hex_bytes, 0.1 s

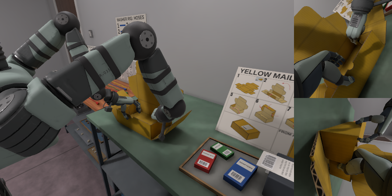R 52 423 652, 45 74 51, -72 -4 69, 0, tips 15 39 103, 13 47 105, 5 38 53, -8 36 47. L -92 393 685, 24 97 10, -86 26 -44, 51, tips 12 -8 104, 18 -71 105, 3 -71 105, -10 -72 102. Base. Camera 1317, -3 41 91, 100 6 0

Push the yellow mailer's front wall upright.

7FF8047FD800800800FFF800800800800800800800800800800800800800800800800800800646800800800800800800800800800800800800800800800
